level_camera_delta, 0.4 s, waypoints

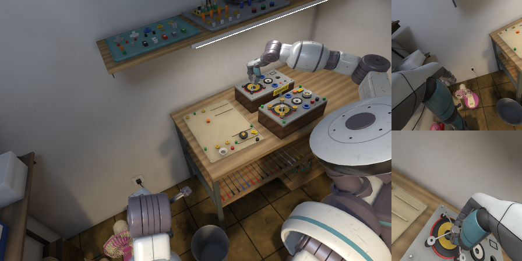R 239 780 1193, -1 100 1, -43 -1 90, 10, tips 22 36 153, 24 77 155, 9 55 79. L -232 652 308, 0 100 0, 69 0 -72, 119, tips 21 14 152, 30 -130 154, 6 -130 154. Base. Camera 944, -11 69 72, 99 16 0

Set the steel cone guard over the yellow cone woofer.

R500505500500500500490t501511497i502488497m500500500 L500500500 B500500500
